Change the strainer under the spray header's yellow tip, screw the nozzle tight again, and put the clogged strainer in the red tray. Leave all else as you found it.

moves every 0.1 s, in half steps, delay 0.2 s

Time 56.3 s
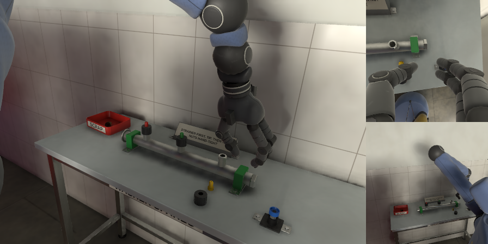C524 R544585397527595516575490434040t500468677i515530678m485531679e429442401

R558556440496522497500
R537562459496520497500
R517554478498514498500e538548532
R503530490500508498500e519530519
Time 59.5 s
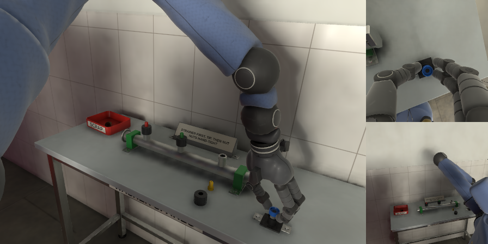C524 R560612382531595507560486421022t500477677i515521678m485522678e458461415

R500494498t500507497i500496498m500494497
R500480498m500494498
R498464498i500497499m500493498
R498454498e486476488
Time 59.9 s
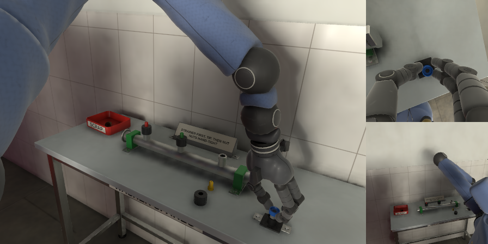C524 R560612382531595507560486421016t500480676i515517677m485521678e458461415

R498450498498498500500e482472485
R493436507498492500500i500499500e468466481
R487420520498488498500e449460478
R471418544498484498500e428464479
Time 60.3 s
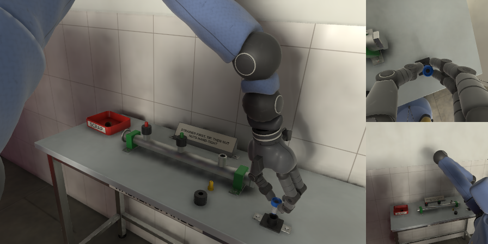C524 R560604383531595507561486422014t500481676i515515676m485521678e454455411

R458430566496484497500e415478485
R449452583496484499500
R445472593498486500500
R443490595500488500500e426518505
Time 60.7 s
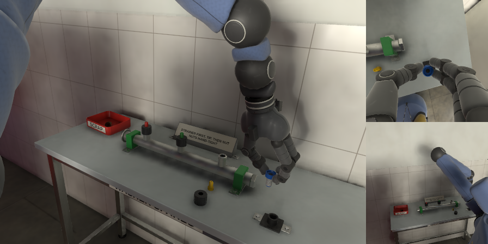C524 R555588392531594509569484429014t500481676i515514676m485521678e438447406

R443496595500490500500e433520504
R441502592498490500500e438522507
R444506591498488498500e446526508
R454516574500486498500
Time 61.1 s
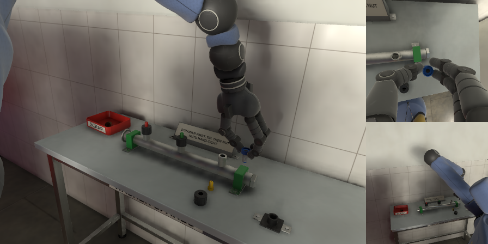C524 R543585412531595510575482436014t500481676i515514676m485521678e420449406

R468522550500486500500
R484516524500490500500
hold
hold
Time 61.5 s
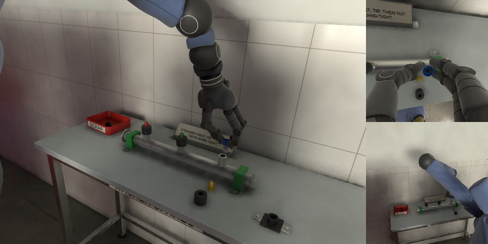C524 R533589428531594511580480443014t500481676i515514676m485521678e410455408

hold
hold
hold
R500502498504500503500
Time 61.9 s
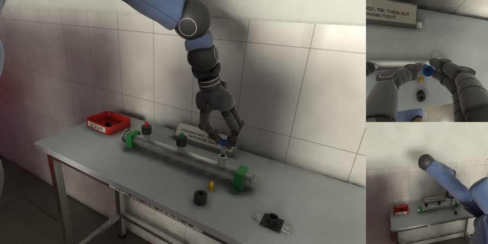C524 R532590429531594512581480445014t500481676i515514676m485521678e410455408

R499510496506500503500
R501520496504500503500
R500526498
R498526498
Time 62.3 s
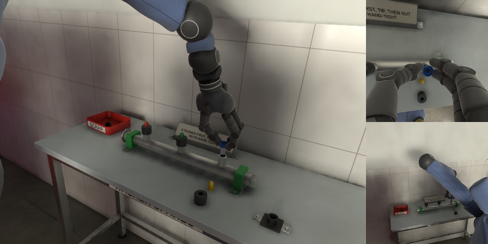C524 R532592429530595514581483444014t500481676i515514676m485521678e412455409

R498524498e512518514
R498518498
R498512498
R498506498
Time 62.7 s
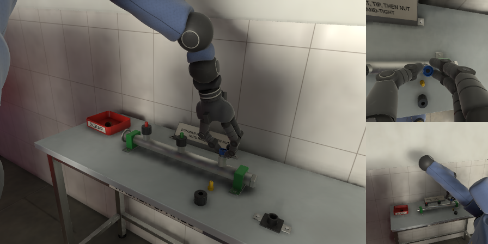C524 R532598429529595514581483444014t500481676i515514676m485521678e414458411

hold
Rt500504499m500491497
hold
Rt500503499m500494498
R498498498500498500500t500501500m500498500
R498498498500496500500t500499500i500501500m500501500
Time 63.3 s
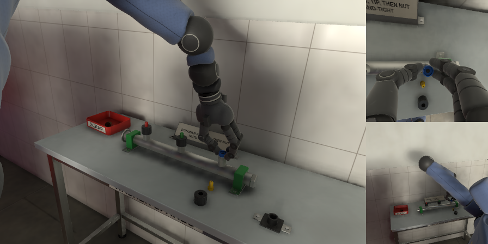C524 R532599429529595514581483444014t500481676i515514676m485521678e414460412

Rt500498500i500502500m500502500
Rt500496500i500504500m500503500
R498494498t500496500i500505500m500504500
R498486498i500505500m500503500
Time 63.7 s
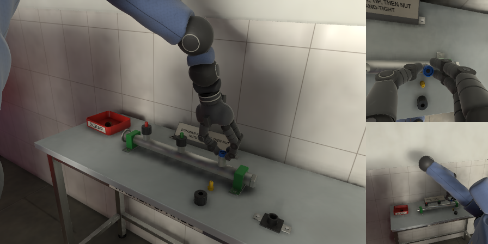C524 R532600429529595514582483446017t500480676i515515676m485523678e414460412

R499470496t500497500i500506501m500501500
R496456489i500505502
R477456464t500498501i500504502e477472478
R459472437496502499500t500498501i500503501e463480478
